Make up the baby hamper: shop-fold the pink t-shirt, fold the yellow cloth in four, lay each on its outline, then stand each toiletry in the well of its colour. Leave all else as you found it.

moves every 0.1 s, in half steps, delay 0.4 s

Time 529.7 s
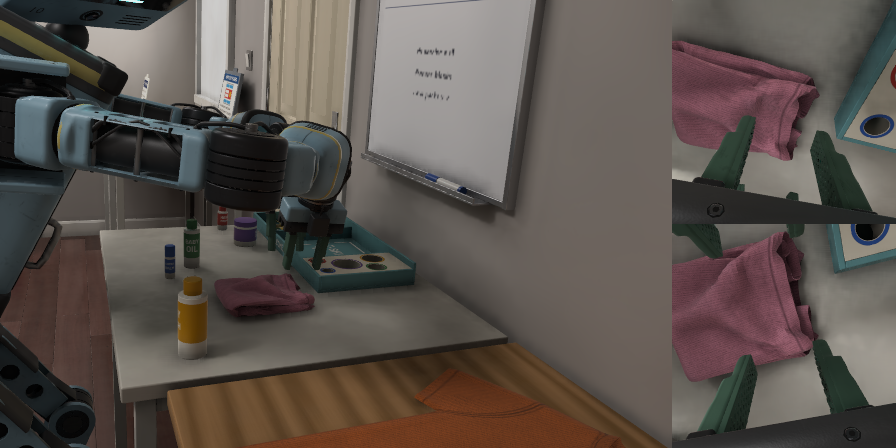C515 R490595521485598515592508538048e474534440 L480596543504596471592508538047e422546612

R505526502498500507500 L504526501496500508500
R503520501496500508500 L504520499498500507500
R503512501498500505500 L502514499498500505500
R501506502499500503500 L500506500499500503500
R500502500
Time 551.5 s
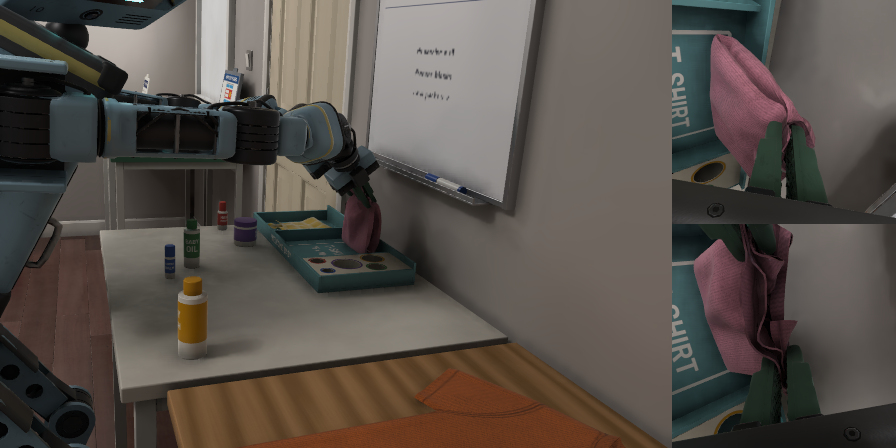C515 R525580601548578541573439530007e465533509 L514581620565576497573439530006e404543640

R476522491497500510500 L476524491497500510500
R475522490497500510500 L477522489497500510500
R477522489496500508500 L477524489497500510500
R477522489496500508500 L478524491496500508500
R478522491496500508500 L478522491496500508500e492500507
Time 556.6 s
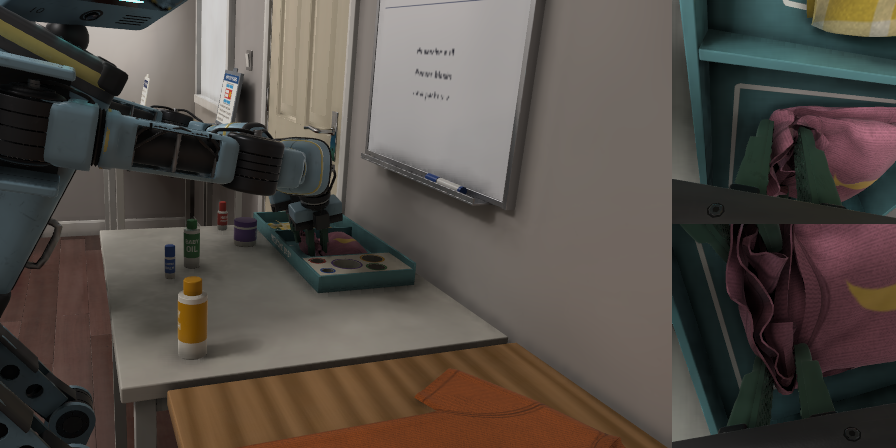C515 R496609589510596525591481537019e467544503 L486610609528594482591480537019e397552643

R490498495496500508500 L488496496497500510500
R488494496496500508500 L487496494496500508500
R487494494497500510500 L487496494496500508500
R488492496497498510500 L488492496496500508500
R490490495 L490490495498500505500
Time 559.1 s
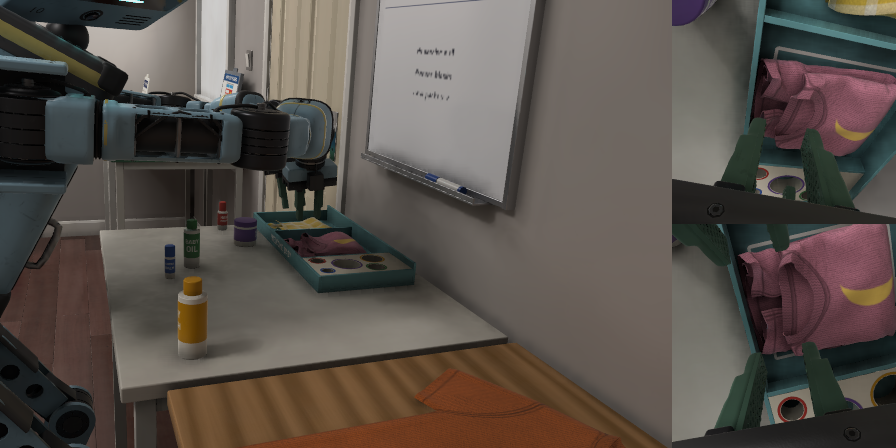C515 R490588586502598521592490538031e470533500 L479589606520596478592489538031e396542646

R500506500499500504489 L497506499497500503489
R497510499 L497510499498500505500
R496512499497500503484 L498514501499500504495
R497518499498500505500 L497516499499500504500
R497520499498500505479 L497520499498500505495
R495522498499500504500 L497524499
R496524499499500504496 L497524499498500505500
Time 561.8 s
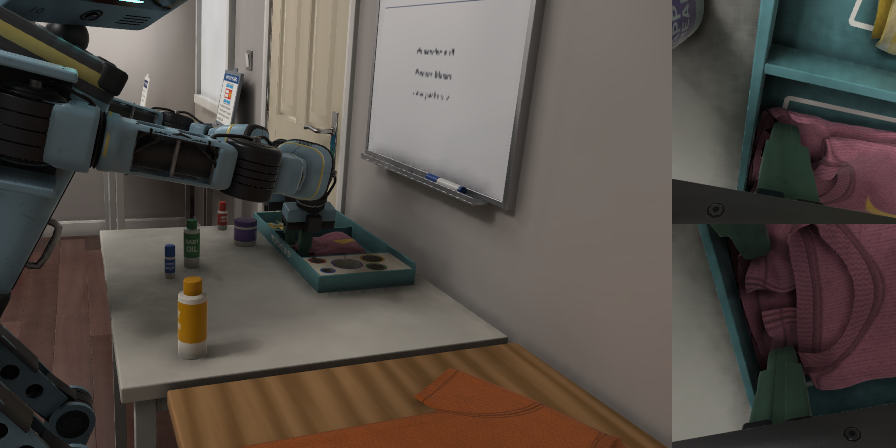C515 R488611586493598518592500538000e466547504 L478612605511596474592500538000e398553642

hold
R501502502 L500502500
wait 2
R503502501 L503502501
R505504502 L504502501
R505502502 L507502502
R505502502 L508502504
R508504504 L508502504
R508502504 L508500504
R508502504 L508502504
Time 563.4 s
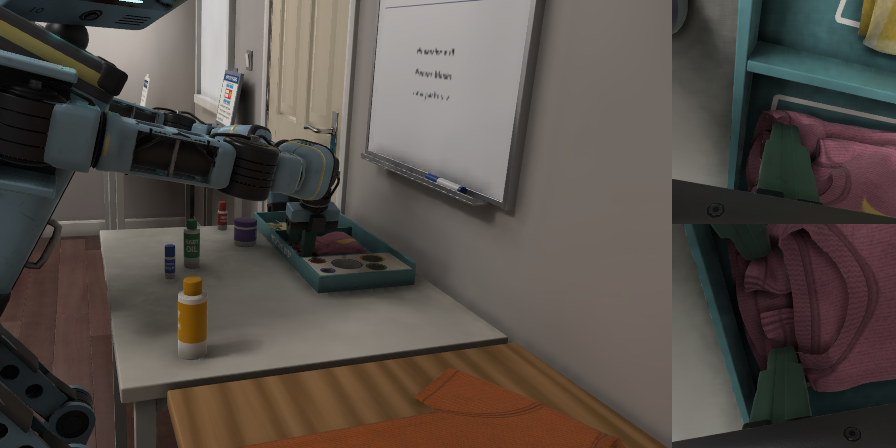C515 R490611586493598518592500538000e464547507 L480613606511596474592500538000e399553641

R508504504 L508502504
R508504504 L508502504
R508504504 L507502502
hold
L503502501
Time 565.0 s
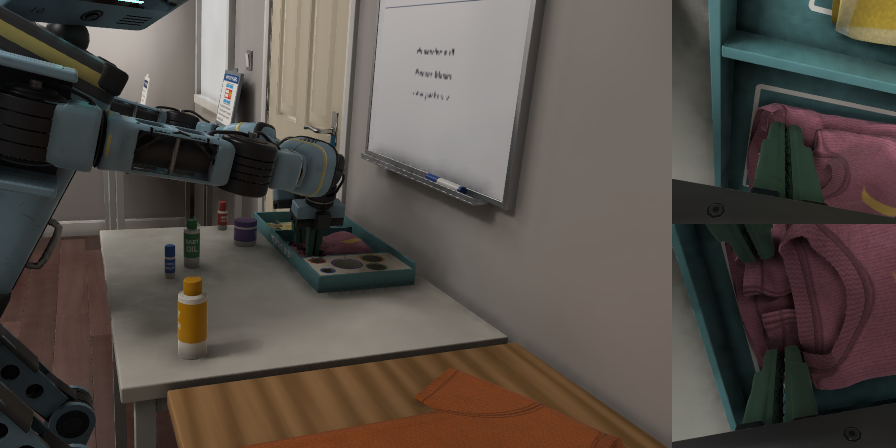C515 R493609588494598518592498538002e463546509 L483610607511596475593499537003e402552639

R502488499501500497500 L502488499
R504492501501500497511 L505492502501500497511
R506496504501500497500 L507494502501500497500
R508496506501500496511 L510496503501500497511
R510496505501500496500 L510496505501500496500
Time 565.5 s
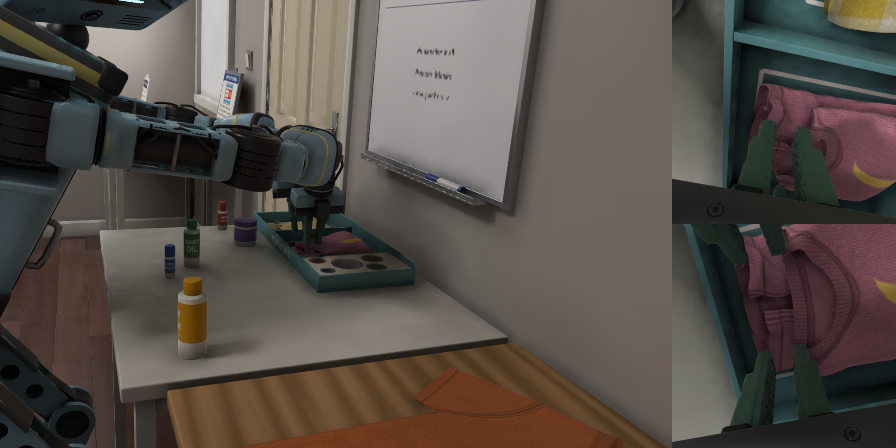C515 R493602588496598520592496538016e465543506 L483604608513596476593496538016e401549641

R511496502501500497511 L510496505501500496511
R510498503501500497500 L510496503501500497500
R510498505503500497511 L510498503503500497511
R508500504502500495500 L508498504
R505500502 L505500502501500497500
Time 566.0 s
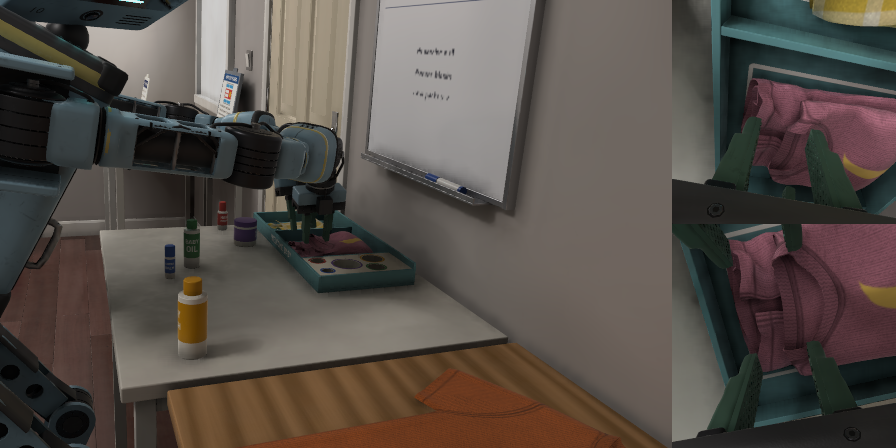C515 R495601589499598520592493538045e465542507 L485602609516596477592493538045e401548641

R503502501 L504502501501500496500
R500506500 L501506502
R500512500 L498512501
R500516500501500497500 L499516498
R500518500 L499520498
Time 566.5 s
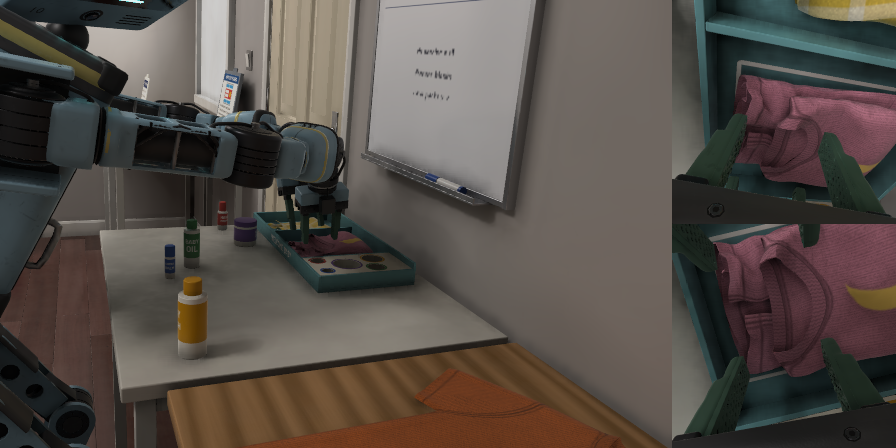C515 R497601590502598522592489538060e465541507 L487602609519596478592491537060e402548640

R499520498 L500522500
R500522500 L500522500
R498522501 L500522500
R498520501 L500520500501500497500
R499518498 L498518501
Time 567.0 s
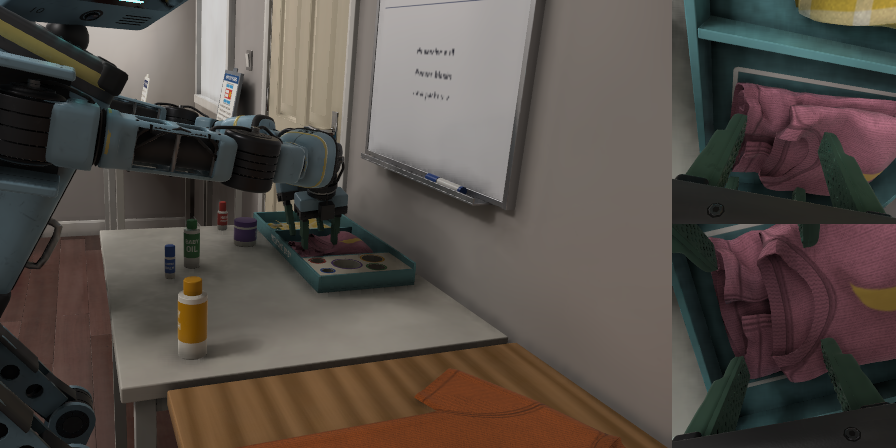C515 R497604589503597522592488538060e465543507 L487606609520596478592490537060e401549640

R500512500 L498512501
R500508500501500497500 L500508500
hold
L500502500
hold
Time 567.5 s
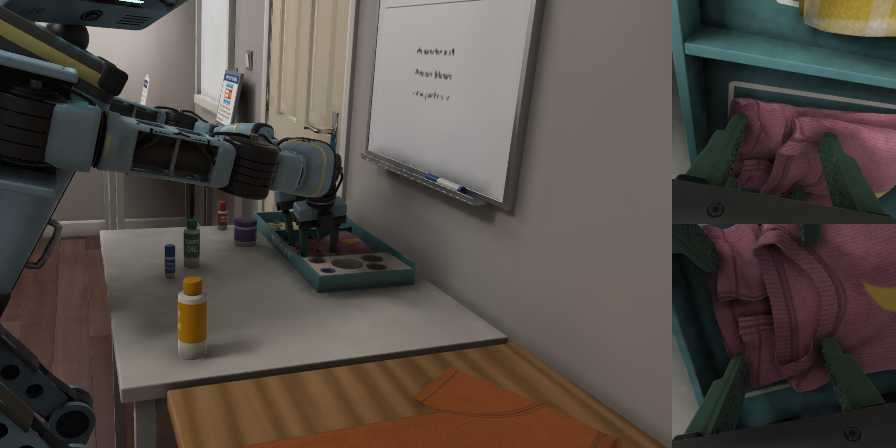C515 R497610589503597522592488538060e464546507 L487611609521595479592488537060e401552640

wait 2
R500504500 L500502500
L502504499
hold
R500504500500500500496 L500502500500500500496
R498506501 L497502499501500497500
R497506499501500497492 L497504499501500497493
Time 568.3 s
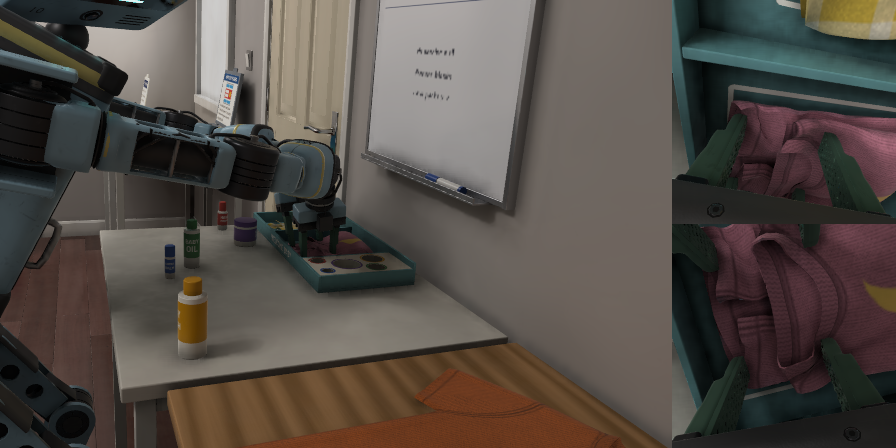C515 R497610589504597523592487538060e464547507 L487612609521595479592488537060e401552640

R497504499 L497504499501500497500
R497504499501500497497 L499504498501500497497
R497506499 L497504499
R497506499501500497497 L497504499501500497497
L497506499
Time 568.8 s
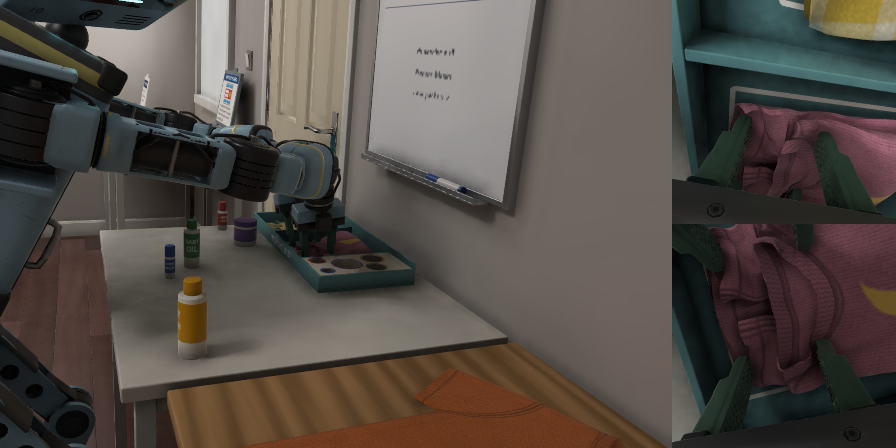C515 R496610589505597523592486538052e465547506 L487612609522595479592487537052e400553640

R497506499501500497500 L497506499501500497497
R496506499501500496500 L497506499
R496506499501500497496 L497506499501500497497
R496508499 L497506497
R497506499501500497497 L497506499501500497497
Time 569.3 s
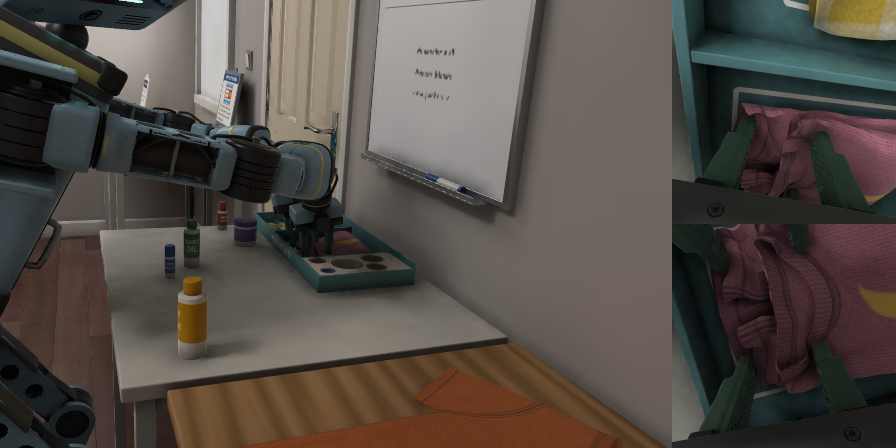C515 R496610589507597524591484538046e466547504 L486612608524595480592485537044e399553641

R496506499 L497506499
R497506499501502497497 L497506499501500497497
R496506499 L495506498
R496506499501500497497 L495506498501500497497
hold
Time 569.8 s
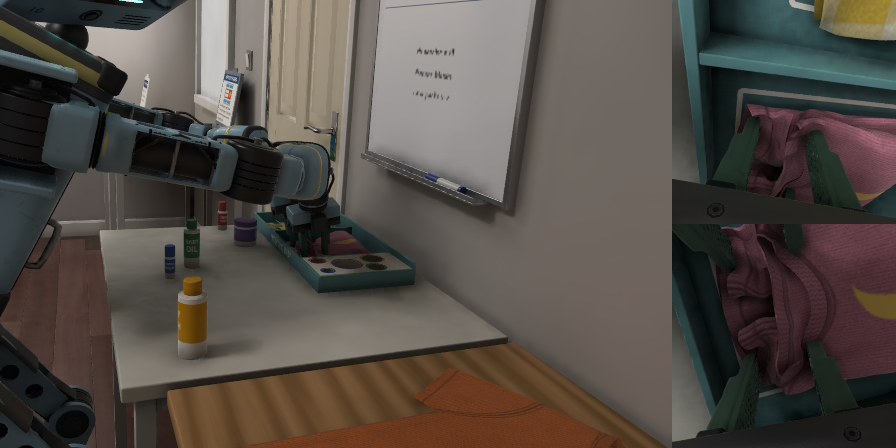C515 R495610589509596525591482538039e467547502 L485612608526595481591482537038e398553642

R497506499501500497497 L497506499499500498497
R496508499 L497506499499500498500
R497506499499500498500 L497506499
hold
hold
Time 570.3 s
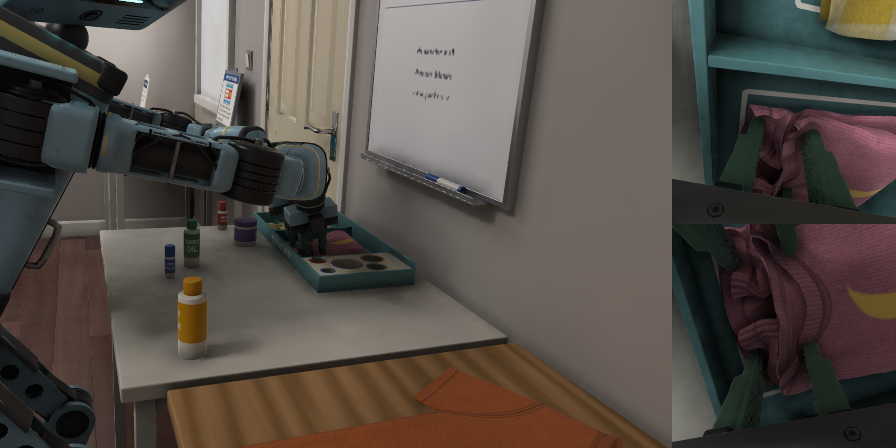C515 R494610588511596526591479537030e467547501 L485612608528594482591480537029e396553643

hold
R497506499500500500503 L497506499501500502503
R497506499500500500503 L497506499501500502503
R498506501500500500503
R500508500500500500497 L499506498500500500497
hold
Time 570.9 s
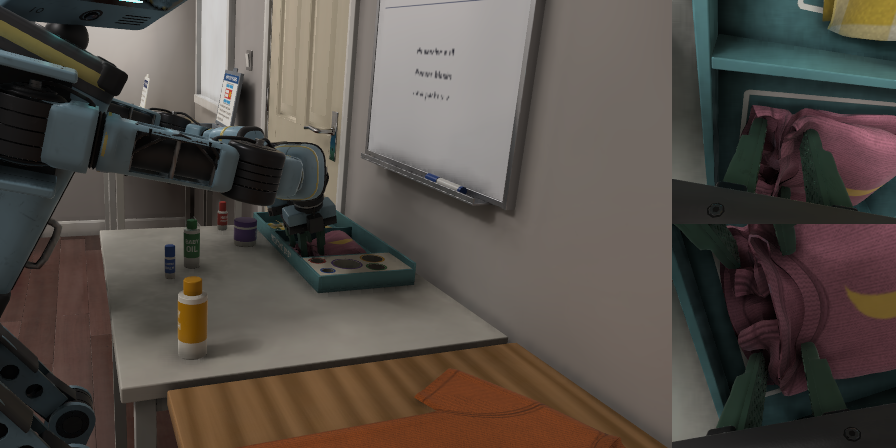C515 R494610588513596526590478537029e468547500 L484612608529594482590479537029e396554644

R500506500 L500506500
hold
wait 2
R500506500500500500503 L500506500500500500503
hold
hold
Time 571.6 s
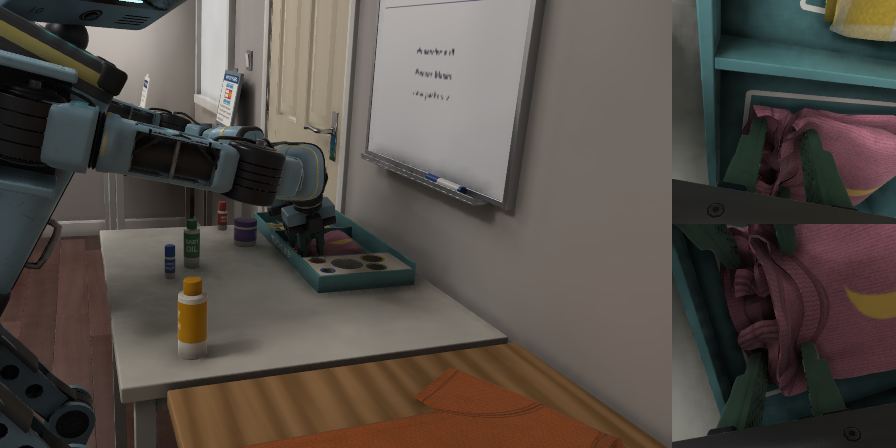C515 R494610588513596526590477537029e468547500 L484612608529594482590479537029e395554644

L500508500501500502497
hold
hold
L500506500
hold
R500506500499500503497
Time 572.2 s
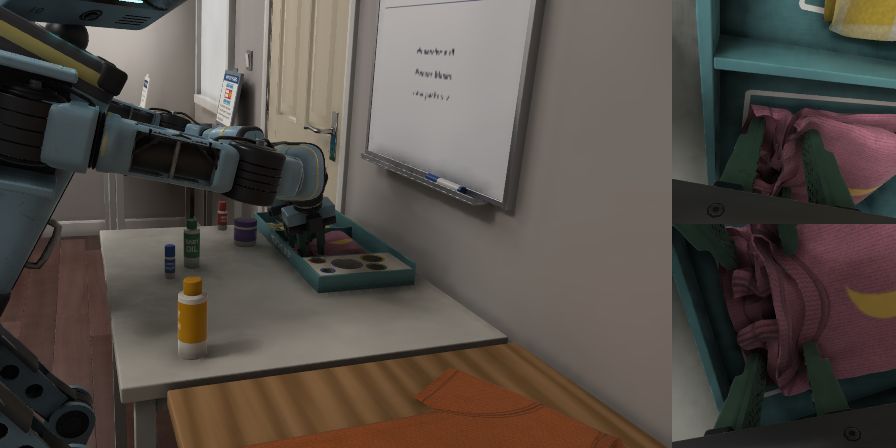C515 R494610588513595526590477537032e468547500 L484612608530594482590478537031e395554644

R503506501 L503506501
R505506502 L505504502
R507504502 L508504504
R508504504 L508504504
R508504504 L508502504
R508504504 L508502504
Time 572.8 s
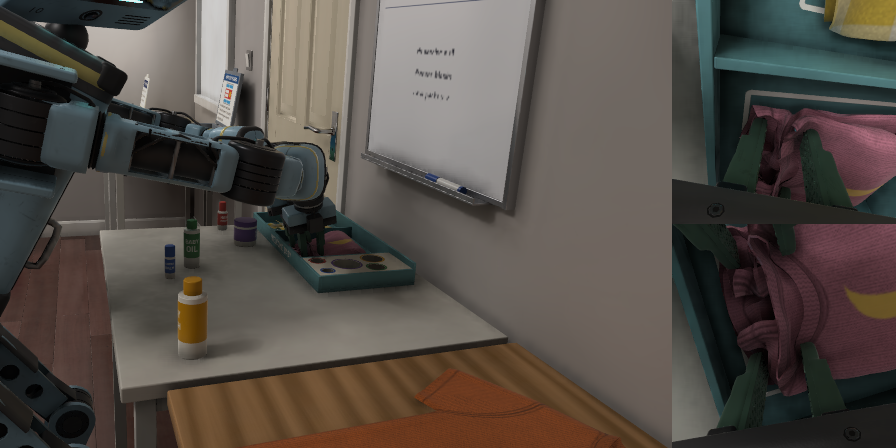C515 R494610588512596526590478537029e468547500 L484612608529594482591479537029e396554644

R507504502 L508502504
R507504502 L507502502
R507504502 L507504502
R508504504 L508502504
R508504504 L508502504
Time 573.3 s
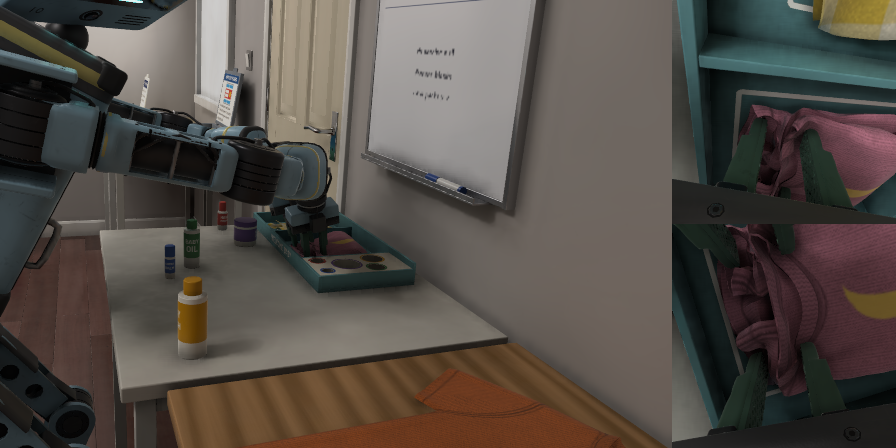C515 R495610589512596526590478537029e467547501 L486612608529594482591479537029e397553643

hold
hold
hold
R503504501
hold
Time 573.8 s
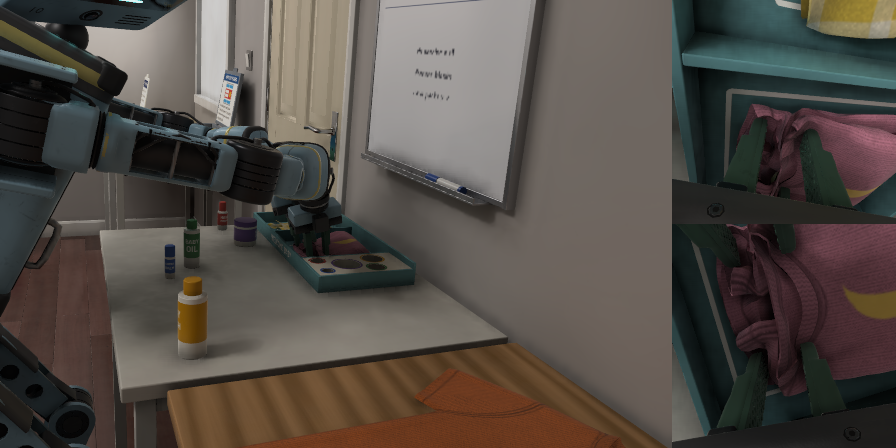C515 R497610589512596526590478537029e466547503 L487612609529594482591479537029e398553642

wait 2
R500500500499500503500 L503500501499500503500
R500498500 L503496501498500505500
R501494502498500505500 L502492499498500505500
R501490502498500507500 L500488500498500505500
R501488502498500507500 L498488501498500505500
R502492499496500506500 L500490500498500505500
R497494499496500506500 L497494499496500508500
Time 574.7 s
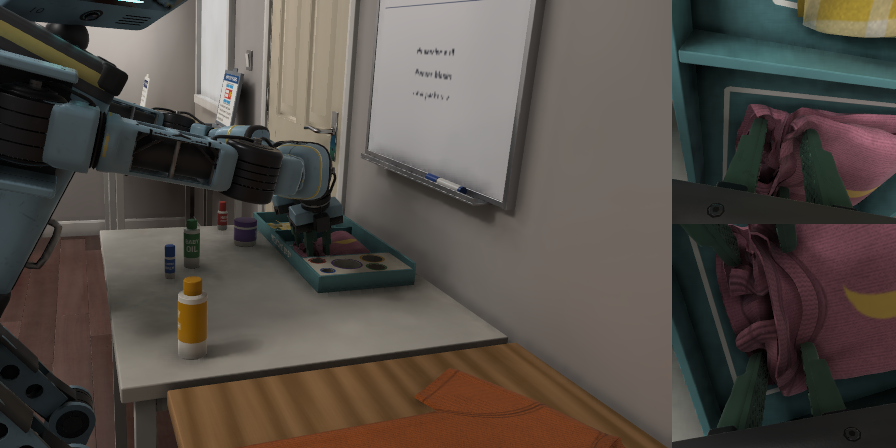C515 R497610589511596525591480537029e466547503 L487612609527594482591481537029e399553641

R493496498498500507497 L495498498496500508497
R492498496498500507496 L490500497498500507496
R489500493498500505500 L487500494498500505500
R485500494498500505500 L485500494498500505500
R485500494496500508500 L485500494498500507500
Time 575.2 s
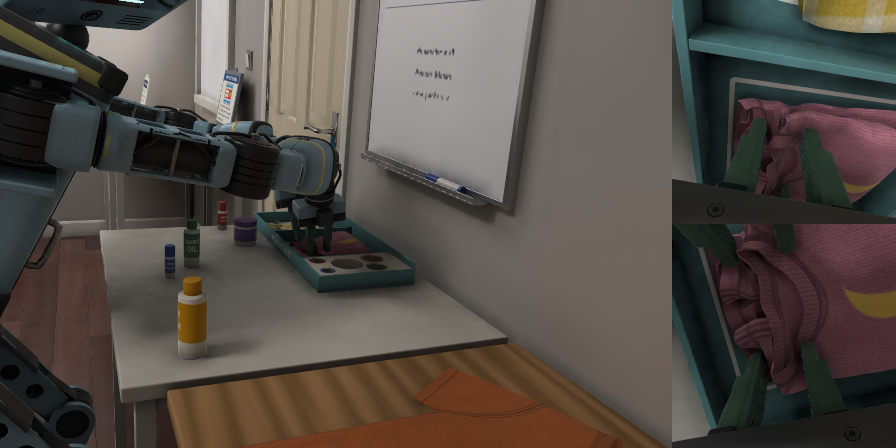C515 R497608589505597522592487538027e465546506 L487609609521595479592488538028e400551640

R487500494496498508500 L487500494496500508500
R488500496498500505500 L490498495496500508500
R492496496499500504500 L490496497
R495490498 L495490498
R497482497500500500500 L496482499
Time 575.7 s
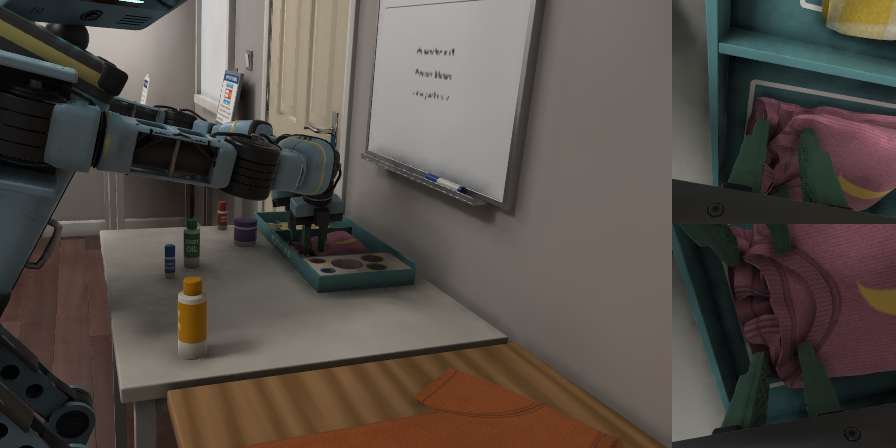C515 R493608588499598520592494538025e465546506 L484609608516596477592494538025e400551641

R496476499 L497476499
R497472499 L497474499
R498472501500500500503 L497472499500500500503
R502470499 L501468502499500498500
R504468501501500497500 L504466501501500497500
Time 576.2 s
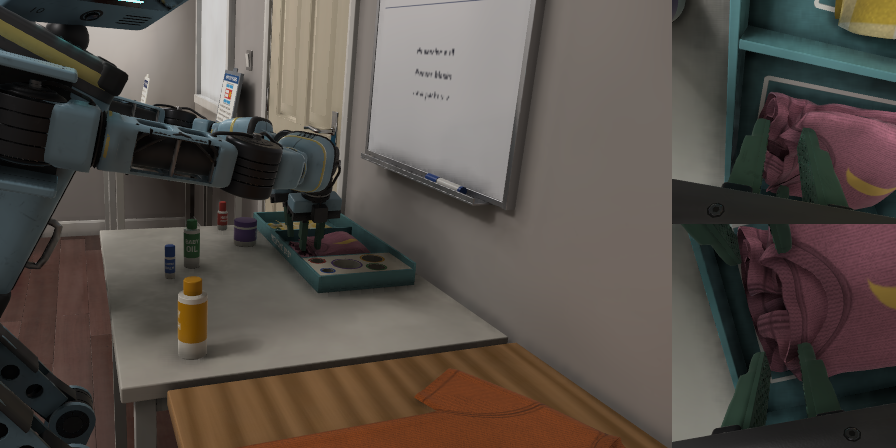C515 R492606587496598519592496538025e466545505 L482607607513596476593497538024e400550641

R508462504 L507464502501500497500
R508460504501500497500 L509460501501500497500
R508460506501500496500e502472506 L508460506501500497500
R510464503501500496500e503472501 L508464504501500496503
R508472504501500497503 L508472504501500496500
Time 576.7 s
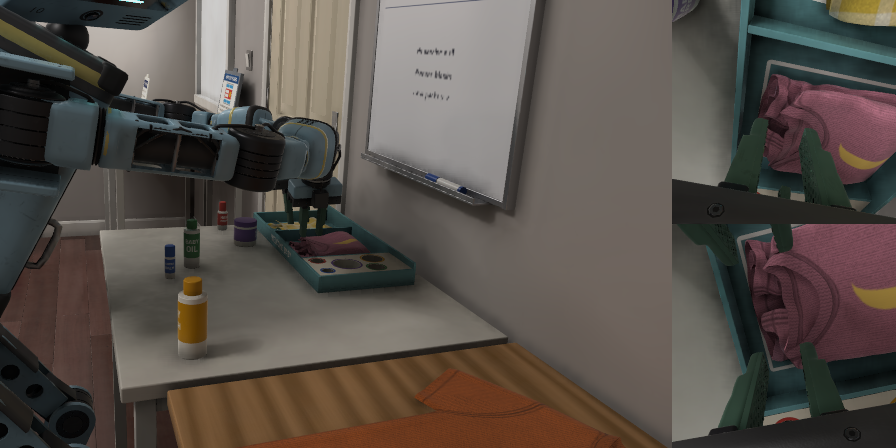C515 R492597587498598520592494538028e467542504 L482598607515596476592495538027e400547642

R507482502501500497500 L505482502501500497500
hold
L502498499502500499500
R500500500
hold
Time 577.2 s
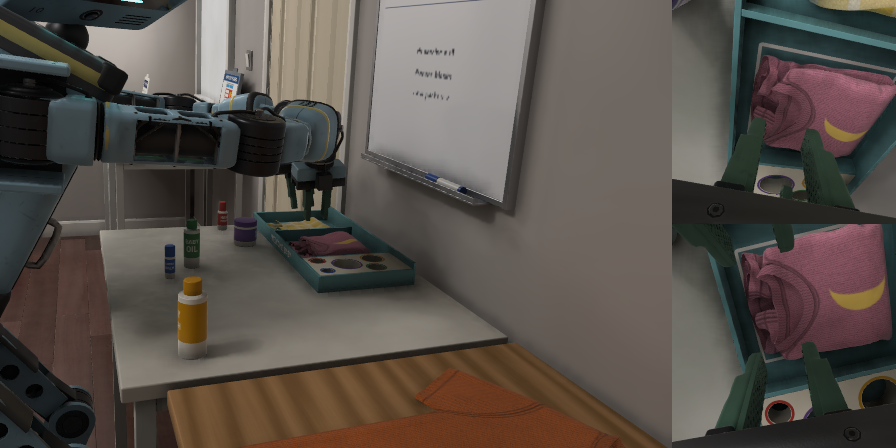C515 R494587588501598521592491538031e468536504 L484588608518596477592492538030e400543643

hold
hold
R496498495499510503500 L497498503504510499503
R490496489498522505500 L494498506506518498506
R482492479498526505500 L489496510508522497500
R473490471498526505503 L483496512508522497504
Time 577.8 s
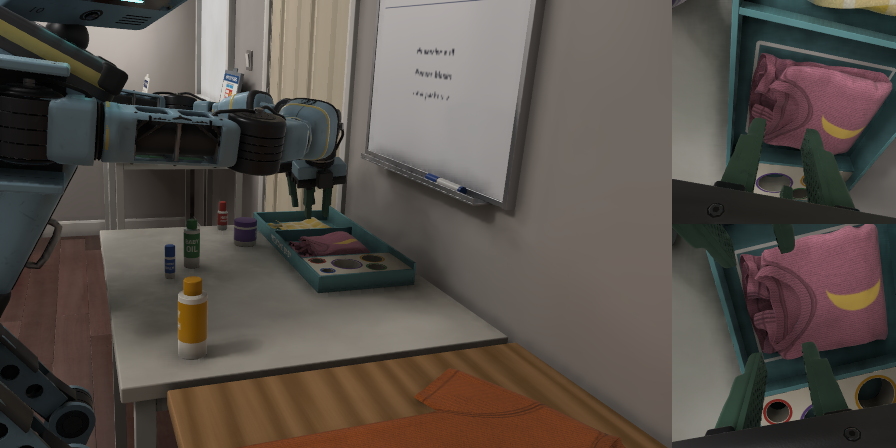C515 R494587588501598521592491538031e468535504 L485588608518596478592491538030e401542643

R466488463496526508500 L480494515507522495500
R458486458496526508500 L477494519508522497504
R452484453496526508500e520492449 L473492520508522497500
R449484450496526508500 L471492521509522497503
R446484449496526506500 L471492521509522497500
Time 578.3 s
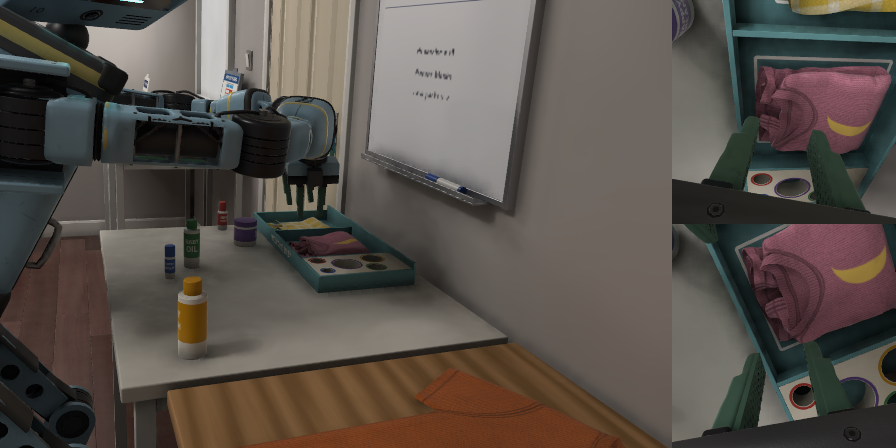C515 R490585583501598519598495519034e470535499 L482587610517597480597487521040e399541644

R445486451496526506500 L471492519508522497504
R444488454496526508500 L472492516508522497500
R443490456496526508503 L473494514508522497503
R444492462496526508500e505494473 L474496511508522497500
R446494468496526508500 L477498506508524497503
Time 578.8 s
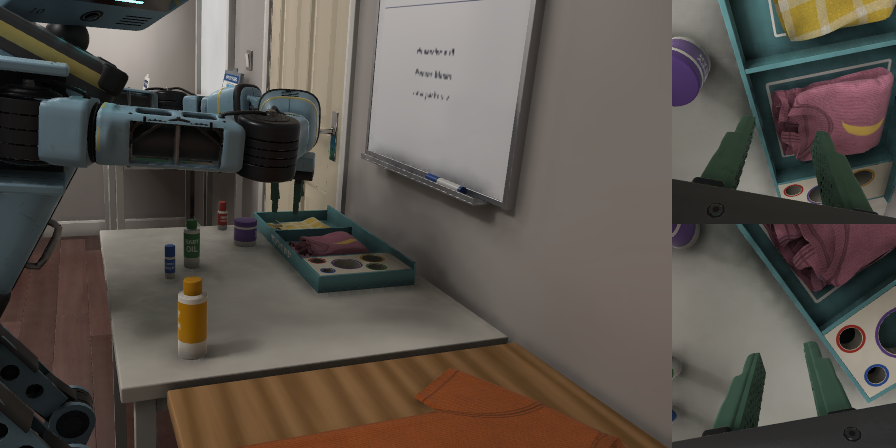C515 R478581572500599517600500497034e475534486 L475585615517597484599484502047e393540649

R448498473496528506500 L477500502508526499500
R448504478494530502500 L476504498511528500503
R447506480494530502500 L476504498511530500500
R440508481494528502500 L473506497511532500500
R438512481492528503500 L473508495508532499500
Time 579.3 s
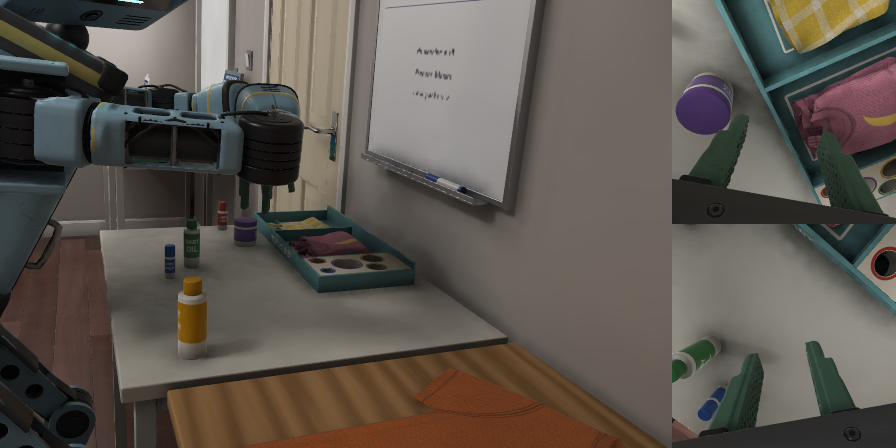C515 R461578561498599515595506470037e477533478 L468584619516598487596481477057e387539653

R437514482494528502500 L470510493508530499505
R437514482494530502500 L470510493511530500500
R439514483494530502500e495502523 L470510493511530500500
R440514485494530502500 L472512493511530500500
R442514486494530502500 L472512493511530500505
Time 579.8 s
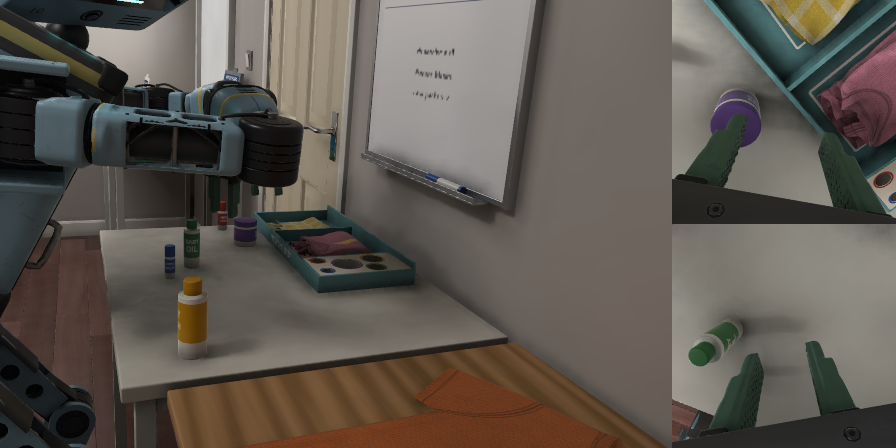C515 R446581556500600510583505445037e476534479 L461585618514599492585484449065e384538655

R447514487494528502500 L475510494511532500500e489492506
R454512489494528502500 L477510495509532501503
R461510490494530502500 L482508496509530501500
R468510492494530502500 L486508496511530500500
R477508493494528502500 L490504497511530500500
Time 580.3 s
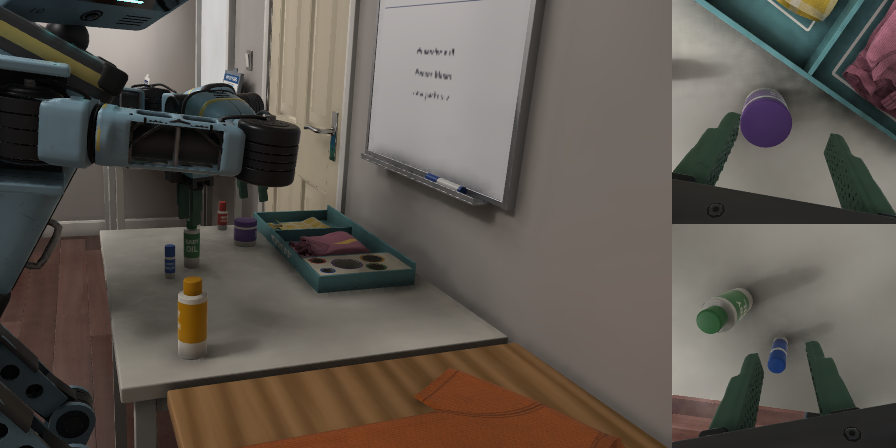C515 R430585551501600505565503424037e475536486 L453588616512599498567491426070e380539657

R483504495497526503500 L493502498509528501500
R493500498498518501500 L497502499506518500500
L500502500502508499503
L500500500
hold
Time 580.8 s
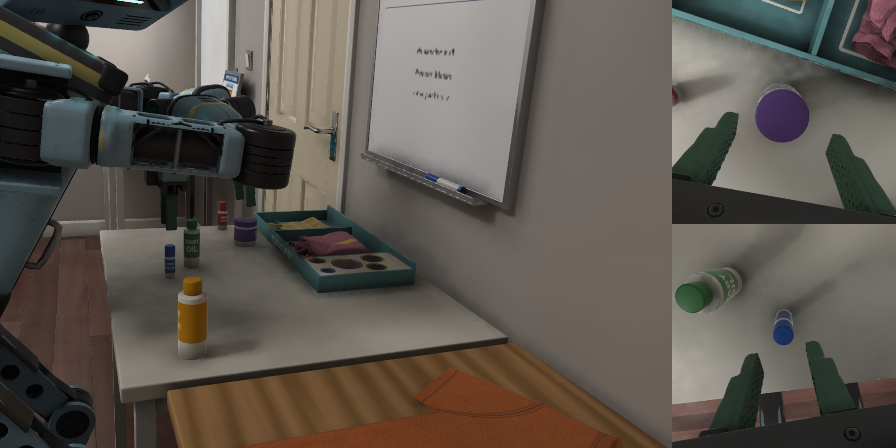C515 R421587549501600501545500411037e473538492 L449590615512599503545498411073e379538657

L500500500500498500500
hold
hold
R503506501 L500504500501500497500
R503512501 L502510499
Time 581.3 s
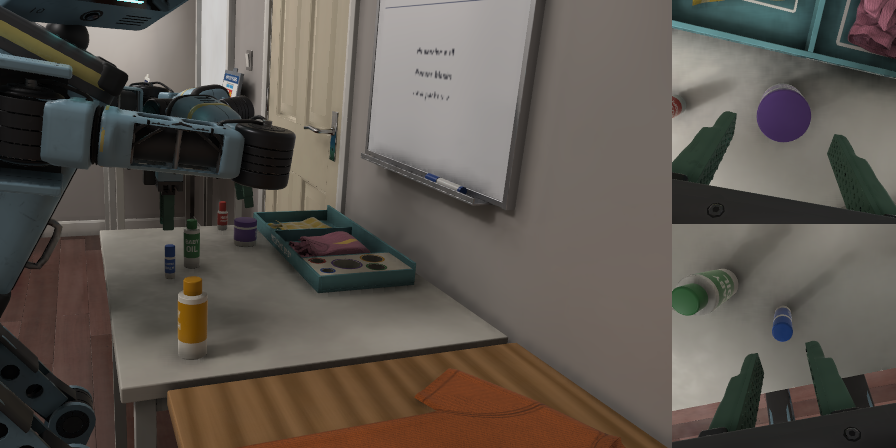C515 R420587549501600500538500407037e472539493 L449590615512599505538500407076e379538658

R504518501501500502500 L502516499502500495500
R505522502 L502520499502500495500
R505526502 L499524498502500495500
R505526502 L500524500
R503526501 L501524502501500497500
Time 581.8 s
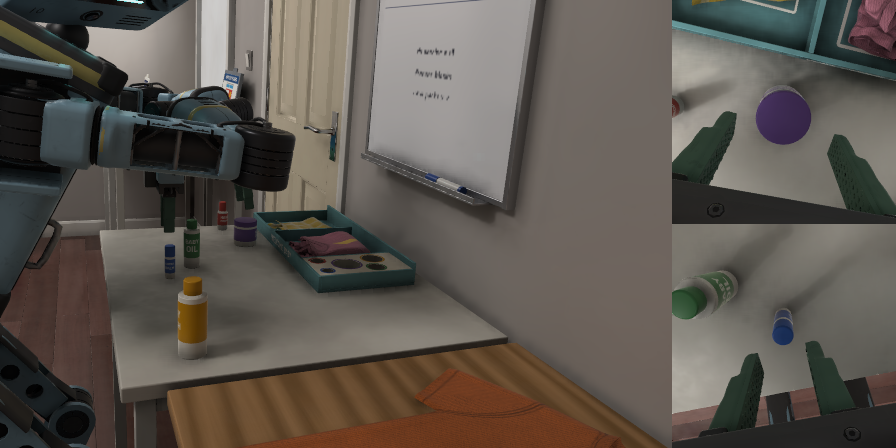C515 R421589549501600500538500407037e472539493 L449591615514599506538500408076e378538658

R500526500 L502524499501500497500
R500526500 L502526499
R500526500 L500526500
R500526500 L500524500501500497500
R500524500 L500522500
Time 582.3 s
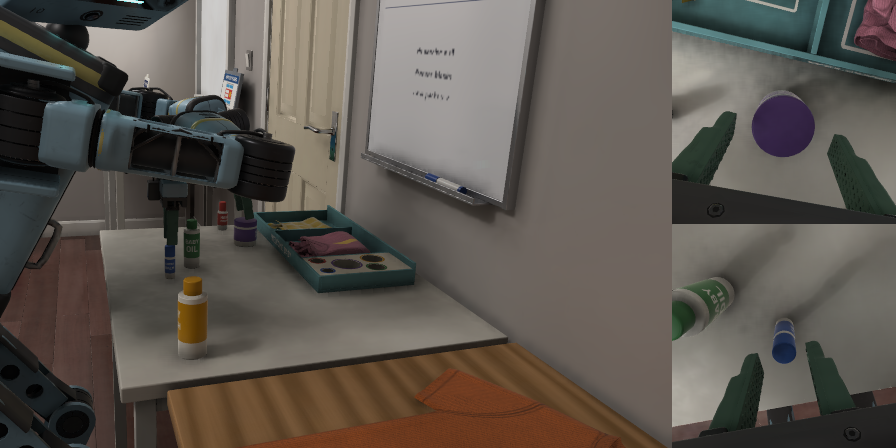C515 R422595550500600500538500407037e472543491 L449597615517598507538500408076e378541658

R500518500 L500516500
R500510500 L501510502
R500504500
R500502500 L500502500
hold
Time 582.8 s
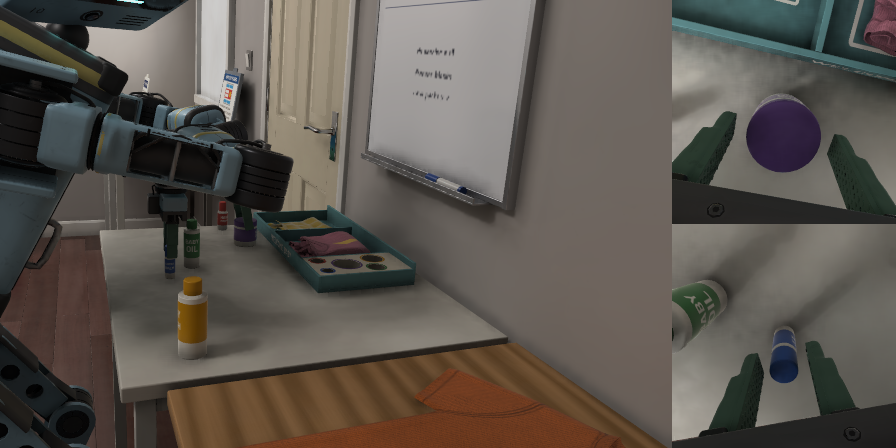C515 R422602550500600500538500408037e472547491 L449603615519598508538500407076e377544657

hold
R500500500498500501496 L500500500500500500496
hold
R501500502500500500496 L500500500500500500496
hold
R500500500500500500496 L500500500500500500496
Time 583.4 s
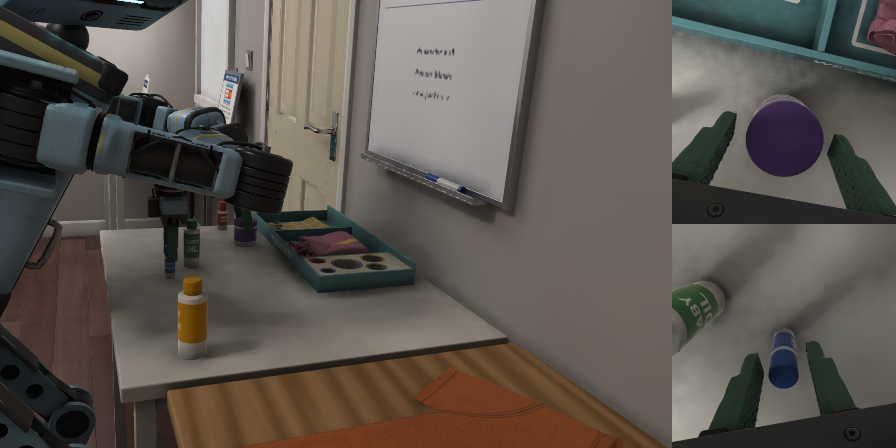C515 R422603550500600500538500408037e471548490 L449605615519598508538500408076e377545657

hold
R500500500500500500496 L500500500500500500496
Re502492499
R500500500500500500496 L500500500500500500496
hold
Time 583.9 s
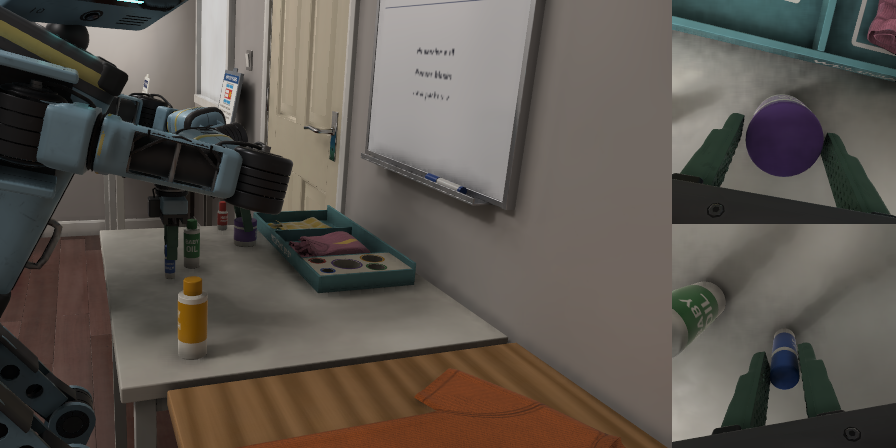C515 R422603550500600500538500408024e471548491 L449605615519598508538500408064e377545657

L500500500500500500496
hold
L502500499500500500496
hold
L500500500500500500496
